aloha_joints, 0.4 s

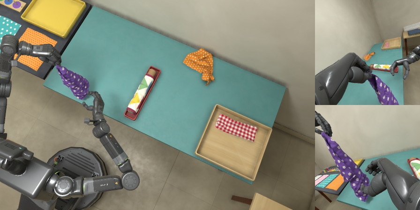R joints 84 60 -66 123 54 -30 99, 520 -77 241, 15 89 -43, 97 -6 22, 46, tips 15 16 124, 21 77 125, 4 77 125, -13 77 122, -28 80 109. L joints 113 19 -41 56 96 -88 -3, 581 66 446, -1 -43 -90, -59 73 -34, 0, tips 14 -39 125, 21 -51 126, 4 -48 126, -12 -47 122, -27 -49 110. Torso joints 188. Base. Camera 291 -616 1626, 25 11 -96, 43 -90 1
[1.977, 0.339, -0.713, 0.970, 1.673, -1.534, -0.060, 0.00, 0.014, -0.039, 0.125, 0.021, -0.051, 0.126, 0.004, -0.048, 0.126, -0.012, -0.047, 0.122, -0.027, -0.049, 0.110, 1.468, 1.053, -1.159, 2.145, 0.945, -0.524, 1.724, 0.48, 0.015, 0.016, 0.124, 0.021, 0.077, 0.125, 0.004, 0.077, 0.125, -0.013, 0.077, 0.122, -0.028, 0.080, 0.109, 0.188, 0.000, 0.000, 0.000]

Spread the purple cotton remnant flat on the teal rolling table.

[1.972, 0.280, -0.671, 0.811, 1.762, -1.635, -0.285, 0.00, 0.016, -0.055, 0.120, 0.020, -0.043, 0.123, 0.005, -0.044, 0.124, -0.012, -0.048, 0.122, -0.027, -0.049, 0.110, 1.302, 0.987, -1.078, 2.163, 0.722, -0.516, 1.922, 0.48, 0.015, 0.016, 0.124, 0.021, 0.077, 0.125, 0.004, 0.077, 0.125, -0.012, 0.078, 0.122, -0.028, 0.080, 0.109, 0.188, 0.000, 0.000, 0.000]
